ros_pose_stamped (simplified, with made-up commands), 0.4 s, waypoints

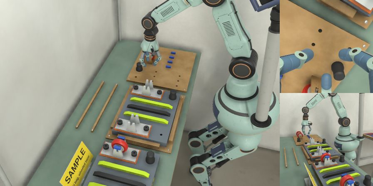R 414 -143 116, 0 1 -100, 97 -25 0, 45, tips 0 -31 147, 26 15 147, -26 15 147. Base. Camera 384 1141 1074, 5 -73 -68, -100 -7 1
pose: {position: {x: 0.4145, y: -0.1431, z: 0.1157}, orientation: {x: -0.792, y: -0.610, z: -0.003, w: 0.002}}
gripper: {position: 0.0453}
thumb: {thumb_x: 0.0000, thumb_y: -0.0309, thumb_z: 0.1465}
index: {index_x: 0.0264, index_y: 0.0151, index_z: 0.1465}
middle: {middle_x: -0.0265, middle_y: 0.0155, middle_z: 0.1467}
base: {forward: 0.0000, left: 0.0000, turn_left: 0.000}

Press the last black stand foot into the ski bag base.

pose: {position: {x: 0.4728, y: -0.2203, z: 0.0829}, orientation: {x: -0.793, y: -0.609, z: 0.000, w: -0.002}}
gripper: {position: 0.0452}
thumb: {thumb_x: 0.0000, thumb_y: -0.0310, thumb_z: 0.1465}
index: {index_x: 0.0264, index_y: 0.0157, index_z: 0.1464}
middle: {middle_x: -0.0271, middle_y: 0.0155, middle_z: 0.1466}
base: {forward: 0.0000, left: 0.0001, turn_left: 0.000}
